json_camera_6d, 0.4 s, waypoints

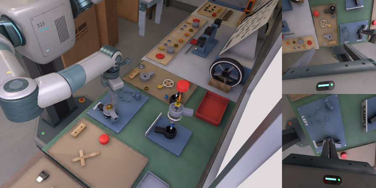R -127 32 976, -4 67 74, 52 64 -56, 4. L 42 -315 977, -4 67 74, -55 60 -58, 128. Base. Camera 1642, 4 -67 -74
{"right": {"position": [-0.127, 0.032, 0.976], "rotation": [0.852, -0.361, 0.378, 0.521, 0.645, -0.559], "gripper": 0.004}, "left": {"position": [0.042, -0.315, 0.977], "rotation": [0.831, 0.434, -0.346, -0.554, 0.599, -0.578], "gripper": 0.128}, "base": [0.000, 0.000, 0.000]}

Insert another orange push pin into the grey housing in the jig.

{"right": {"position": [-0.130, 0.036, 0.978], "rotation": [0.852, -0.361, 0.378, 0.521, 0.645, -0.559], "gripper": 0.000}, "left": {"position": [0.042, -0.315, 0.977], "rotation": [0.831, 0.435, -0.346, -0.554, 0.600, -0.578], "gripper": 0.128}, "base": [0.000, 0.000, 0.000]}
